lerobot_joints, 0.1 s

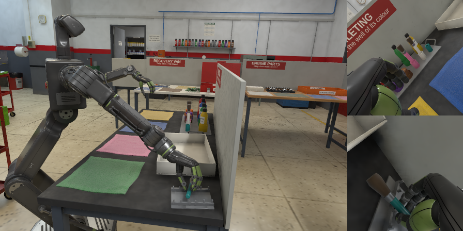R joints 15 97 -58 77 -155 21 -104, 338 -766 30, -3 -39 -92, 85 -50 18, 9, tips 15 34 125, 22 59 126, 3 58 126, -13 54 122, -28 54 110. L joints 61 49 -46 88 97 -61 -33, 568 193 200, 17 -26 -95, -51 80 -31, 48, tips 15 -15 125, 21 -79 125, 4 -78 125, -12 -79 121, -28 -81 109. Torso joints 438. Base. Camera -73 -1372 481, 47 85 -25, 88 -47 4
{"right_j1.pos": 14.7, "right_j2.pos": 96.8, "right_j3.pos": -58.2, "right_j4.pos": 77.2, "right_j5.pos": -155.3, "right_j6.pos": 21.0, "right_j7.pos": -103.9, "right_grip.pos": 10, "right_thumb_x.pos": 15.3, "right_thumb_y.pos": 34.3, "right_thumb_z.pos": 124.6, "right_index_x.pos": 21.8, "right_index_y.pos": 58.9, "right_index_z.pos": 125.8, "right_middle_x.pos": 3.4, "right_middle_y.pos": 57.9, "right_middle_z.pos": 125.6, "right_ring_x.pos": -12.7, "right_ring_y.pos": 54.1, "right_ring_z.pos": 121.6, "right_little_x.pos": -27.9, "right_little_y.pos": 54.4, "right_little_z.pos": 109.7, "left_j1.pos": 60.9, "left_j2.pos": 49.2, "left_j3.pos": -45.9, "left_j4.pos": 87.8, "left_j5.pos": 97.3, "left_j6.pos": -61.0, "left_j7.pos": -32.6, "left_grip.pos": 50, "left_thumb_x.pos": 15.3, "left_thumb_y.pos": -15.3, "left_thumb_z.pos": 124.5, "left_index_x.pos": 20.7, "left_index_y.pos": -78.6, "left_index_z.pos": 125.4, "left_middle_x.pos": 3.7, "left_middle_y.pos": -78.4, "left_middle_z.pos": 125.3, "left_ring_x.pos": -12.2, "left_ring_y.pos": -78.8, "left_ring_z.pos": 121.3, "left_little_x.pos": -27.6, "left_little_y.pos": -81.3, "left_little_z.pos": 109.0, "t1.pos": 438.2, "forward.pos": 0.0, "left.pos": 0.0, "turn_left.pos": 0.0}

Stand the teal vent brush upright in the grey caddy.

{"right_j1.pos": 14.7, "right_j2.pos": 97.0, "right_j3.pos": -58.4, "right_j4.pos": 77.3, "right_j5.pos": -155.3, "right_j6.pos": 20.9, "right_j7.pos": -103.7, "right_grip.pos": 0, "right_thumb_x.pos": 17.0, "right_thumb_y.pos": 51.9, "right_thumb_z.pos": 118.6, "right_index_x.pos": 20.9, "right_index_y.pos": 48.3, "right_index_z.pos": 122.0, "right_middle_x.pos": 3.8, "right_middle_y.pos": 52.5, "right_middle_z.pos": 123.3, "right_ring_x.pos": -12.4, "right_ring_y.pos": 52.3, "right_ring_z.pos": 120.7, "right_little_x.pos": -27.8, "right_little_y.pos": 54.4, "right_little_z.pos": 109.7, "left_j1.pos": 60.9, "left_j2.pos": 49.2, "left_j3.pos": -45.9, "left_j4.pos": 87.8, "left_j5.pos": 97.3, "left_j6.pos": -61.0, "left_j7.pos": -32.6, "left_grip.pos": 50, "left_thumb_x.pos": 15.3, "left_thumb_y.pos": -15.5, "left_thumb_z.pos": 124.5, "left_index_x.pos": 20.7, "left_index_y.pos": -79.3, "left_index_z.pos": 125.5, "left_middle_x.pos": 3.5, "left_middle_y.pos": -78.6, "left_middle_z.pos": 125.4, "left_ring_x.pos": -12.1, "left_ring_y.pos": -79.7, "left_ring_z.pos": 122.0, "left_little_x.pos": -27.5, "left_little_y.pos": -81.3, "left_little_z.pos": 108.9, "t1.pos": 438.2, "forward.pos": 0.0, "left.pos": -0.1, "turn_left.pos": 0.0}
